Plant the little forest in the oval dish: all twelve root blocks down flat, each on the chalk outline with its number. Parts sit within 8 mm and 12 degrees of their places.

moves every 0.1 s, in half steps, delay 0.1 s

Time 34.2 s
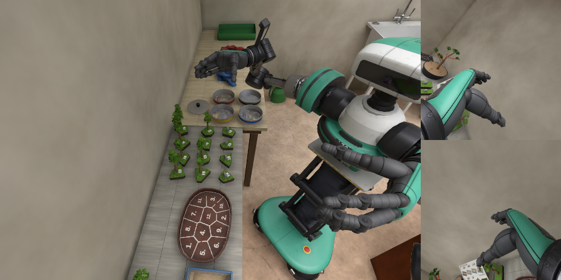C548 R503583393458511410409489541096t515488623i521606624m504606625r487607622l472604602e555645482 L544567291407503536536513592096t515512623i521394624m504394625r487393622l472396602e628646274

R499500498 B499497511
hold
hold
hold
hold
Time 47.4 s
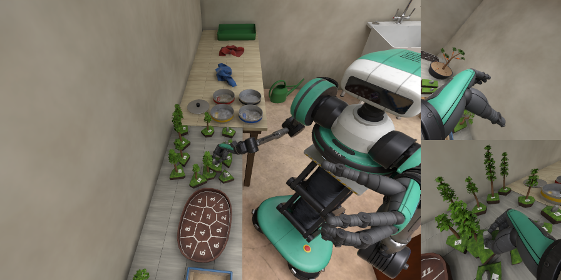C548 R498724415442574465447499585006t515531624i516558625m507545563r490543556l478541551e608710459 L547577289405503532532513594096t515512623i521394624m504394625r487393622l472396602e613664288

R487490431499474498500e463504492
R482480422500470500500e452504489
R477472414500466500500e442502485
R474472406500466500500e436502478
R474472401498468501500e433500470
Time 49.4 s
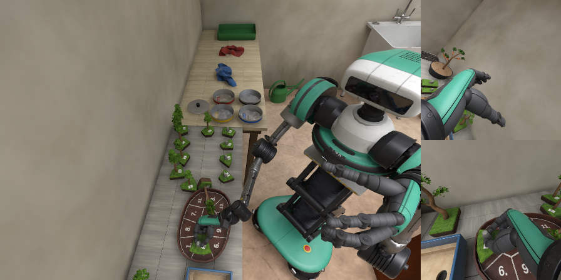C548 R481723315463574444416499554005t516532624i516559626m507545563r490543556l478541551e556695406 L547577288405503532532513594096t515512623i521394624m504394625r487393622l472396602e613663288

R501498497
hold
hold
Rt501511497i501488496
R503500501496498500500
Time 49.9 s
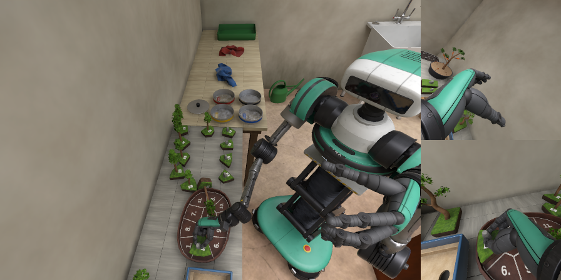C548 R480723314463574443416499554005t516532624i516559626m507545563r490543556l478541551e556694405 L547577289405503532532513594096t515512623i521394624m504394625r487393622l472396602e613664288

R503502501490494503500
R504504502489494504500
R504504502487494505500
R504504502488492507500
R504504500490492506500
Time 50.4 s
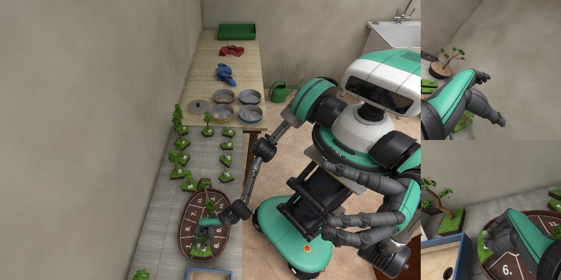C548 R481724314463567435413501550005t516531624i516559626m507545563r490543556l478541551e557697409 L547577289405503532532513594096t515512623i521394624m504394625r487393622l472396602e613664288

R503506501
R501508502
R501510502
R502510499
R502510499
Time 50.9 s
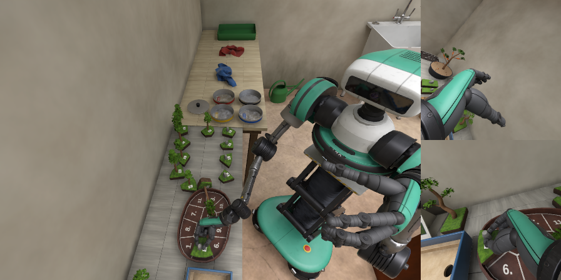C548 R481726314464564432412501547005t516531624i516559626m507545563r490543556l478541551e558699411 L547577289405503532532513594096t515512623i521394624m504394625r487393622l472396602e613664288

R500510500
R500510500
R500510500
R500510500
R502508499
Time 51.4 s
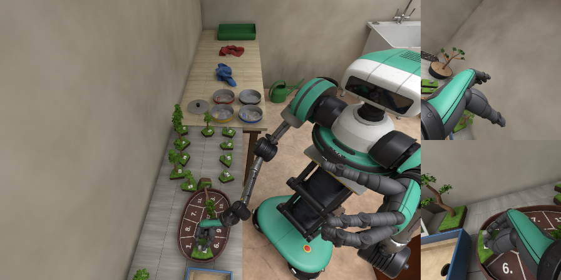C548 R481730314464564432412501547005t516531624i516559626m507545563r490543556l478541551e559699411 L547577289405503532532513594096t515512623i521394624m504394625r487393622l472396602e613664288

R502508499
R502510499
R500510500
R500508500
R500506500
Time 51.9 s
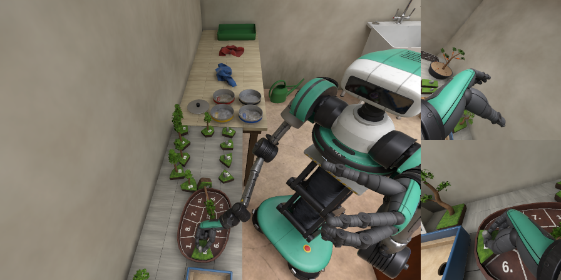C548 R482732313464564432412501547005t516531624i516559626m507545563r490543556l478541551e559699410 L547577289405503532532513594096t515512623i521394624m504394625r487393622l472396602e613664288

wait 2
R500500500t500507498i501493498
R500498500t500501500i500499500
Rt500499500i500501500
R501496502t500498500i500501500
R504490507504500500500t500498500i500502500
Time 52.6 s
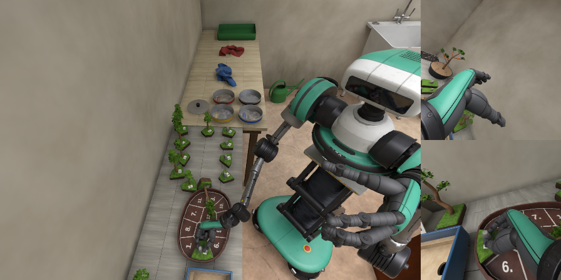C548 R482733313464564432412501547007t516530624i516560626m507545563r490543556l478541551e560699410 L547577289405503532532513594096t515512623i521394624m504394625r487393622l472396602e613664288

R508482514508500498500t500498500i499502500
R513474522513500495500t500493500i499509500m500499503r500498502l500499502
R516468530516500493500t500498500i500503499m500498504r500499504l500499503
R517472536512500493500t500495500i500506499m500499507r500497504l501497504e489500528
R518482543507500496500t499499500i500503500r500499505l501499505
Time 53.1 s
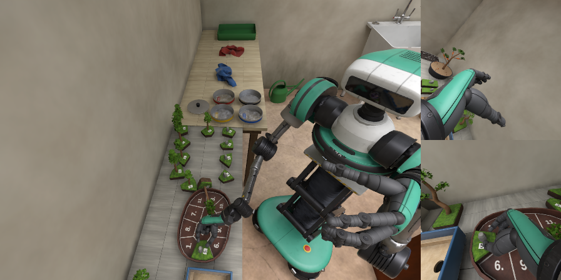C548 R484728318466571438412500548015t516525624i515566626m507544566r490542558l478540553e559700413 L547577289405503532532513594096t515512623i521394624m504394625r487393622l472396602e613664288

R521492562503500498500m500500503r500500504
R524498583m500500502r500500504l500501503
R524502600m500500502r500500502l500500502
R523504605m500500502r500500502e513506608
R519502607500498500500m500500502r500500502e514494613
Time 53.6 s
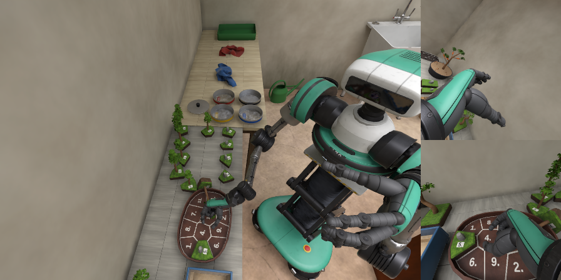C548 R490725337467574441412500548018t515524624i515570626m507543571r490540564l478539558e561703432 L547577289405503532532513594096t515512623i521394624m504394625r487393622l472396602e613664288

R516500609m500500502e516482614
R513496608500498500500
R515496607498498501500
R514496601
R511498589
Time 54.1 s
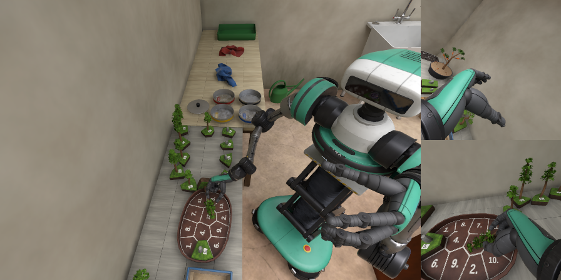C548 R495725367468573440411499546018t515524624i515570626m507543574r490540566l478539559e566698463 L547577289405503532532513594096t515512623i521394624m504394625r487393622l472396602e613664288

R507498563e509456562
R504498537e501468537
R502500515
R500500504
hold
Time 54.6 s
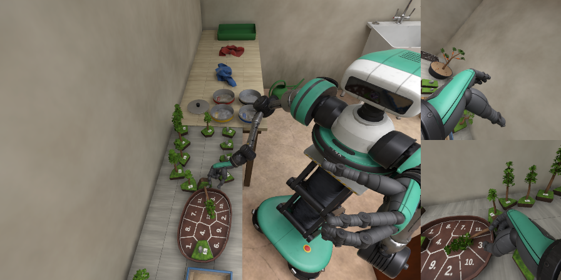C548 R497724382468573439411499546018t515524624i515570626m507543574r490540566l478539559e568688477 L547577289405503532532513594096t515512623i521394624m504394625r487393622l472396602e613664288

hold
Re510512494
Re533534485
R500498500e548550476
Re555554467
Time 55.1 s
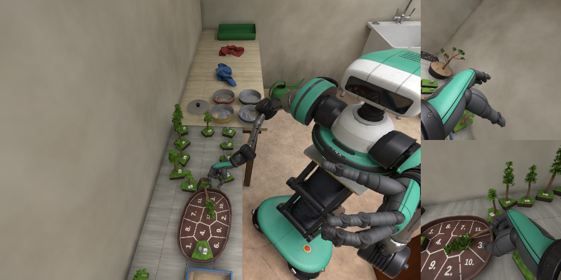C548 R497725382468573440411499546018t515524624i515570626m507543574r490540566l478539559e572691476 L547577289405503532532513594096t515512623i521394624m504394625r487393622l472396602e613663288

Re556554462
Re556550457
R499498498e555546451
Re556542446
Re556538441
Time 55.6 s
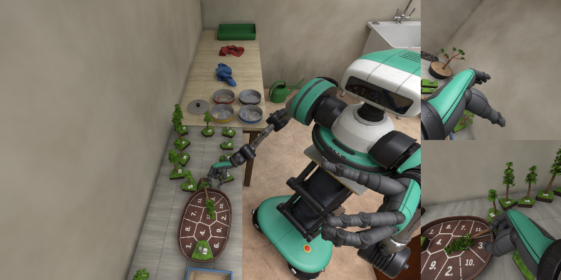C548 R497724382468573440411500546018t515524624i515570626m507543574r490540566l478539559e586705466 L547577289405503532532513594096t515512623i521394624m504394625r487393622l472396602e613663288

Re553534441
Re536522458
hold
hold
hold
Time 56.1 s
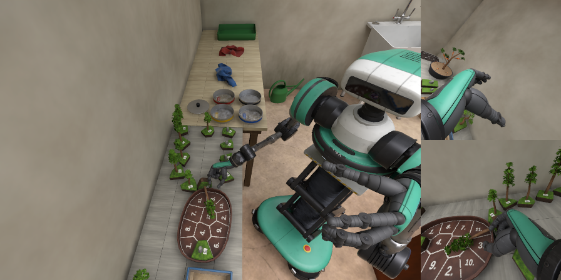C548 R497725382468573440411500546018t515524624i515570626m507543574r490540566l478539559e597712454 L547577289405503532532513594096t515512623i521394624m504394625r487393622l472396602e613664288

hold
R503500512500496500500
R507502531500492500500
R510506559500488500500
R508508584498484501500
R506508596497484499500
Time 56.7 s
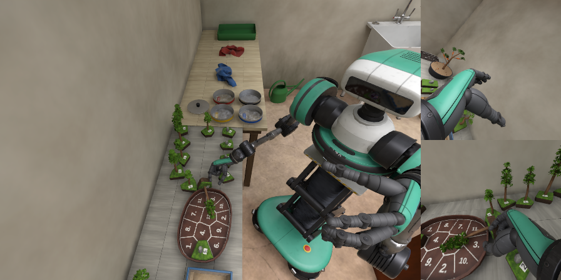C548 R498725389471573438409499542018t515524624i515570626m507543574r490540566l478539559e599709462 L547577288405503532532513594096t515512623i521394624m504394625r487393622l472396602e613664288

R506508601499490498500
R508508604e536438572
R508508607500504500500e544442558
R507508610500514500500e551456535
R506506608500522500500e557476513
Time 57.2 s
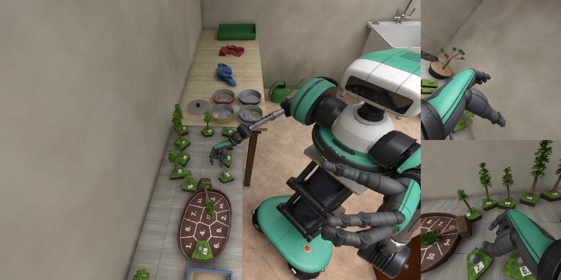C548 R500727416476573436406500535018t515524624i515570626m507543574r490540566l478539559e608693483 L547577289405503532532513594096t515512623i521394624m504394625r487393622l472396602e613663288

R494502599500530500500e548500490
R477498586500536500500e527520475
R456496570501536502500
R434496558501534502500
R413498542500528500500
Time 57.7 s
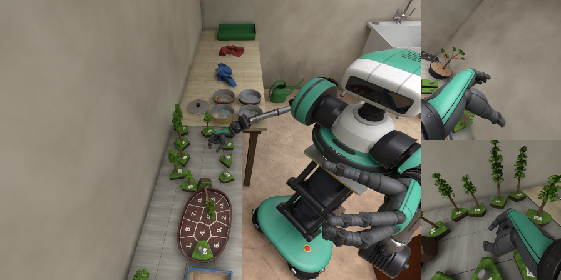C548 R496727442459572444419500559018t515524624i515570626m507543574r490540566l478539559e617693481 L548577289405503532532513594096t515512623i521394624m504394625r487393622l472396602e613663288

R399498530500518500500
R395500516500500500500e396498508
R398502505500484500500e394470528
R409500496501474502500e401454533
R426500488501472502500
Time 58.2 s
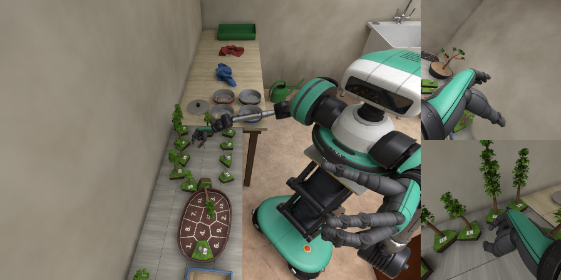C548 R470728449455572447424501565018t515524624i515570626m507543574r490540566l478539559e593696480 L547577289405503532532513594096t515512623i521394624m504394625r487393622l472396602e613664288

R450502486501478502500
R469500486500488500500
R487500489500494500500
hold
hold
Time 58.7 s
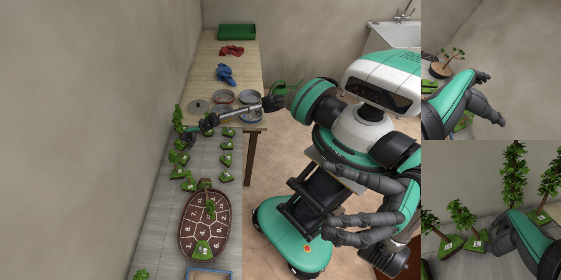C548 R458728446464572440415500552018t515524624i515570626m507543574r490540566l478539559e579688483 L547577289405503532532513594096t515512623i521394624m504394625r487393622l472396602e613664288

R500500500
hold
R499498498e506526478
Re512552453
Re513560439
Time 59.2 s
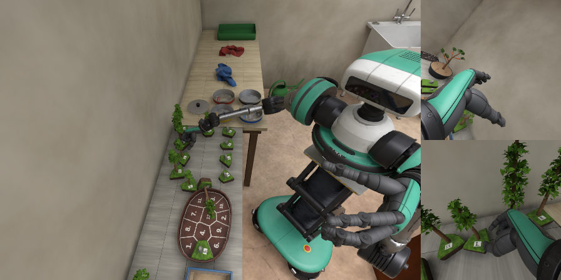C548 R458728446464572440414500552018t515524624i515570626m507543574r490540566l478539559e579690482 L547577289405503532532513594096t515512623i521394624m504394625r487393622l472396602e613664288

Re507558433
R499498498e504554428
R497498499e499548424
R498498501501500502500e494540420
Re492530421
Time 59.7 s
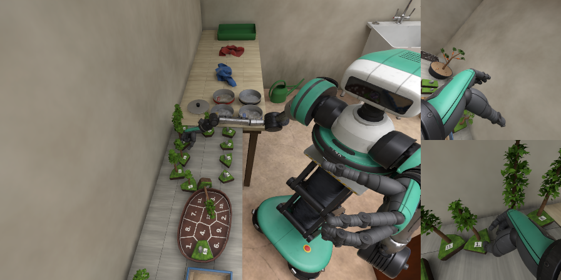C548 R458728446464572440414500552018t515524624i515570626m507543574r490540566l478539559e581705463 L547577289405503532532513594096t515512623i521394624m504394625r487393622l472396602e613664288

hold
Re496506481
hold
hold
hold
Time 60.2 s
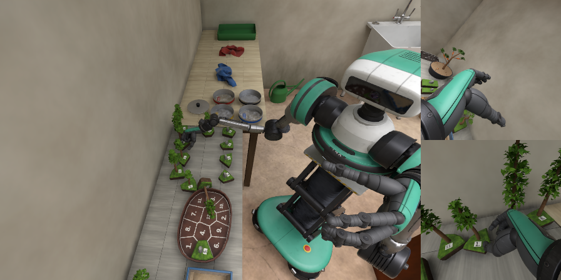C548 R458729446464572440414500552018t515524624i515570626m507543574r490540566l478539559e579709452 L547577289405503532532513594096t515512623i521394624m504394625r487393622l472396602e613664288

R496500493
R491502485t500503500i500497500
R482508474i500496499
R477512465t501507499i501492498m500500498r500500498l500500499
R482510469t501500500i500499500m499500501r500499500l500500501
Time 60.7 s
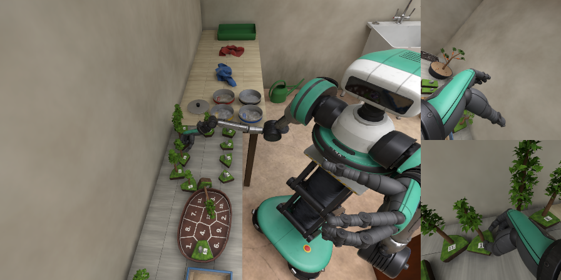C548 R455730442464572440414500552013t515526624i515566625m507543574r490540566l478539559e578709451 L547577289405503532532513594096t515512623i521394624m504394625r487393622l472396602e613664288

R488506479t500503499i500497499m499500500r500500499l501500500
R494502490t499498501i499503501m500500501r500500501l501500501
hold
hold
Rt500503500i500498500
Rt500507500i500495500
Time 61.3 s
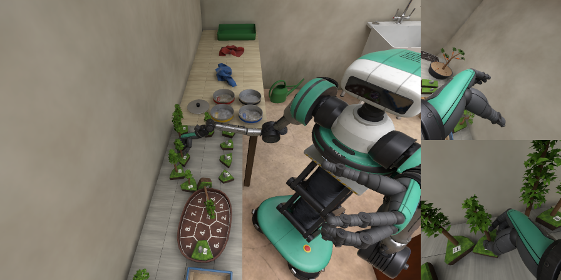C548 R452731438464572440414500552013t515527625i515567625m507543574r490540566l479539560e575709448 L547577289405503532532513594096t515512623i521394624m504394625r487393622l472396602e613664288

Ri500495500
Rt500506500i500495500
Rt500505500i501494500
Rt500506500i501494500
Rt500500499i501494500
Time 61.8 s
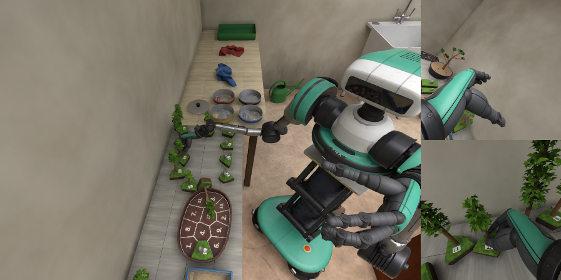C548 R452731438464572440414500552002t515535625i516560626m507543574r490540566l479539560e575709448 L547577289405503532532513594096t515512623i521394624m504394625r487393622l472396602e613664288

Rt500504498i500496498
Rt501509497i501492497m500500499r500500498l500500498
Rt502515495i502489495m500500497r500500497l500500497
Rr500500497
Rm500500497r500500497l501500497
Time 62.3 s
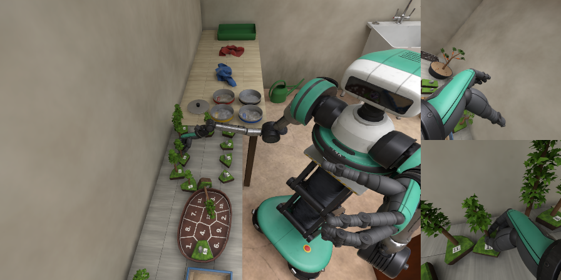C548 R452731438464572440414500552000t515537624i516557625m507543572r490540564l479539557e575709448 L547577289405503532532513594096t515512623i521394624m504394625r487393622l472396602e613664288

Rt501512496i502488496m500500497r500500497
Rm500500497r500500497l501501498
Rm500500497r500500497l500500498
R500496500
R502488499t502512496m500500497r500501497l500500498
R502474499
R507452496500494500500m500500497l500501498
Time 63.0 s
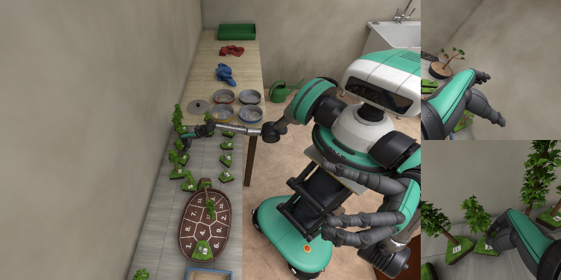C548 R452730438464572440414500552000t514537624i516557625m507543567r491540559l479539553e575709448 L547577289405503532532513594096t515512623i521394624m504394625r487393622l472396602e613664288

R512428493500490500500
R520412483500488500500m500501498r499501499l500501499
R527404470500486500500
R531408454500488500500
R534414440500492500500r500502499l500501500
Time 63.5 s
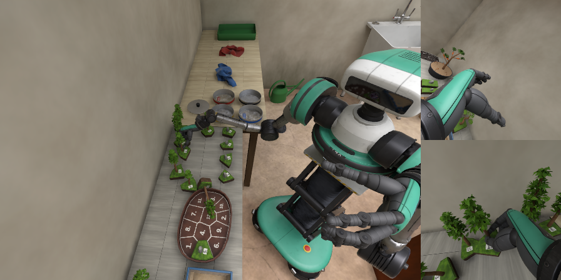C548 R457711434469572438410500544000t514537624i516557625m507544563r490541557l478541551e573707451 L547577289405503532532513594096t515512623i521394624m504394625r487393622l472396602e613664288

R535424430500494500500
R535432421
R531444412
R528454406
R522466401499500498500
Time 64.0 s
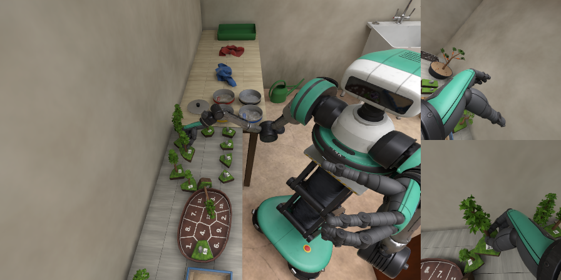C548 R465692414471572437409499541000t514537624i516557625m507545563r490543556l478542551e571707447 L547577289405503532532513594096t515512623i521394624m504394625r487393622l472396602e613664288

R515478396
R508494393
R506508392498500501500
R502518394
R500528398500502500500
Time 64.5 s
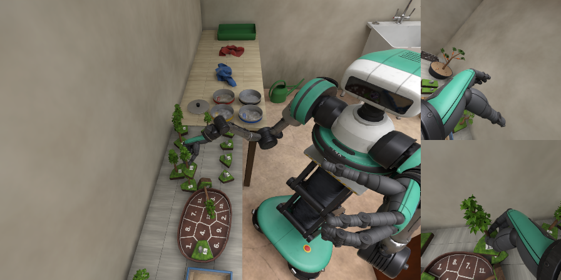C548 R469688386471572437409500541000t514537624i516557625m507545563r490543556l478542551e566707434 L547577289405503532532513594096t515512623i521394624m504394625r487393622l472396602e613664288

R501538400t504512497e501498458
R500544402500502500500e492494479
R499548405498502501500e489492478
R498550406498504501500e484488477
R499550405e477482477
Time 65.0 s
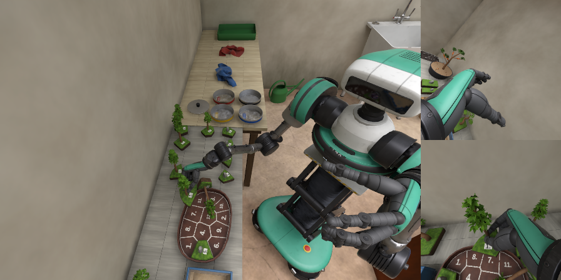C548 R468699358470572437410500543000t516537625i516557625m507545563r490543556l478542551e565706424 L547577289405503532532513594096t515512623i521394624m504394625r487393622l472396602e613664288

R498550406500504500500e474478471
R498552406500504500500e468472466
R497550409500504500500t501512496e462466464
R496544419500504500500e464462463
R497536432499504498500e470464462
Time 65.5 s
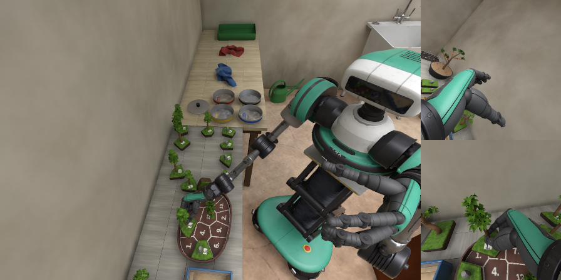C548 R468713332468572438411499546000t516537625i516557625m507545563r490543556l478542551e557699416 L547577289405503532532513594096t515512623i521394624m504394625r487393622l472396602e613664288

R498524454e480472470
R499514475500502500500e489482481
R500504488e495490491
hold
hold
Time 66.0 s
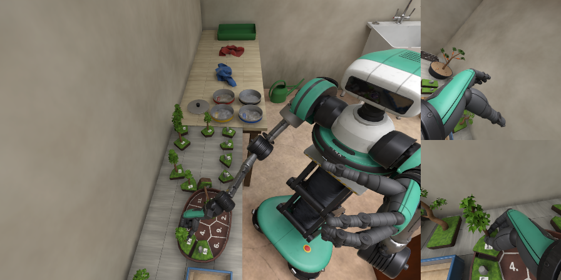C548 R467719320466572439412499548000t515537625i516557625m507545563r490543556l478542551e552693409 L547577289405503532532513594096t515512623i521394624m504394625r487393622l472396602e613663288

hold
R499500503500498500500
R499502503499494498500
R499504503499492498500
R498504504498492501500
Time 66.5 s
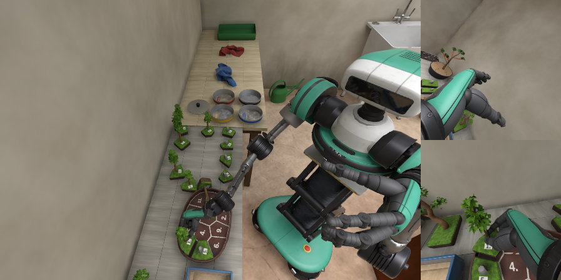C548 R467719320468572438411500546000t515537625i516557625m507545563r490543556l478542551e552693409 L547577289405503532532513594096t515512623i521394624m504394625r487393622l472396602e613664288

R498506504498494501500
R499508503
R501510502
R502510499
R502510499
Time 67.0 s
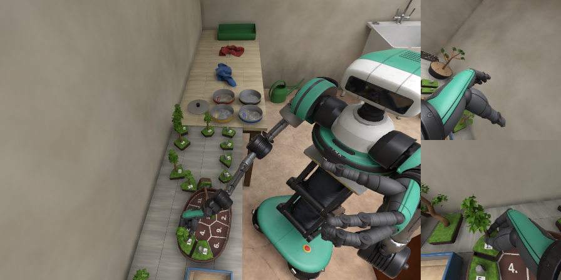C548 R467722321471571436409500542000t515537625i516557625m507545563r490543556l478542551e552693411 L547577289405503532532513594096t515512623i521394624m504394625r487393622l472396602e613664288

R500508500
R501510502
R500510500
R500510500
R500508500500498500500
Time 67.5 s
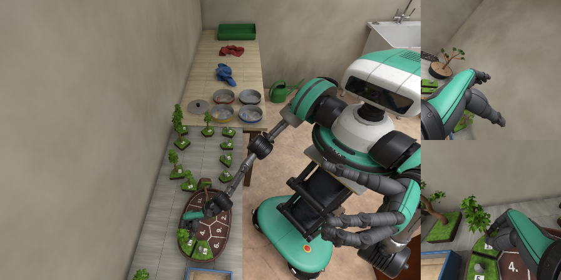C548 R467725321471571436409500542000t515537625i516557625m507545563r490543556l478542551e553694411 L547577289405503532532513594096t515512623i521394624m504394625r487393622l472396602e613664288

R502510499
R500510500
R500510500
R501510502
R503510501
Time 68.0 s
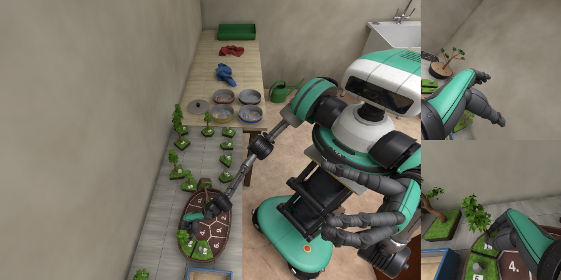C548 R467728321471571436409500541000t515537625i516557625m507545563r490543556l478542551e553694410 L547577289405503532532513594096t515512623i521394624m504394625r487393622l472396602e613664288

R500498500
hold
hold
hold
hold
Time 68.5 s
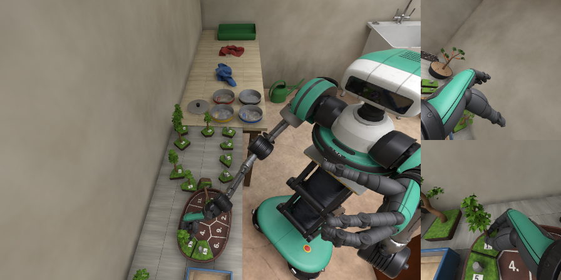C548 R467728321471571436409500541000t516537625i516557625m507545563r490543556l478542551e553694410 L547577289405503532532513594096t515512623i521394624m504394625r487393622l472396602e613664288

hold
Rt500510497i501491497
R500498500t500504499i500496499
R500496500t500499500i500501500
R501496502i500501500
R504494511t501498500i500502500
R512492523t501498500i500502500
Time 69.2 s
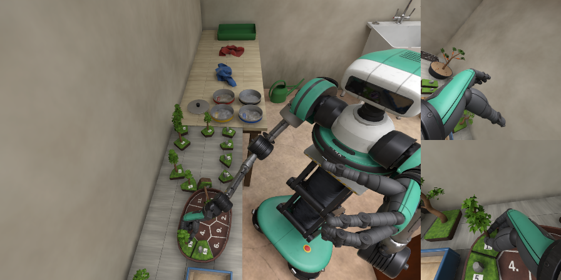C548 R467727321471571436409500541002t515535625i516559626m507545563r490543556l478542551e553694411 L547577289405503532532513594096t515512623i521394624m504394625r487393622l472396602e613664288

R518490538502500499500t500495500i499505500m500500502r500499501l500499501
R522486549t499490500i499510500m500498504r500499502l500500503
R518480557m500499507r500498506l500499504
R511474561m500500504r500499504
R504464574500502500500m500500502r500499507l501498505
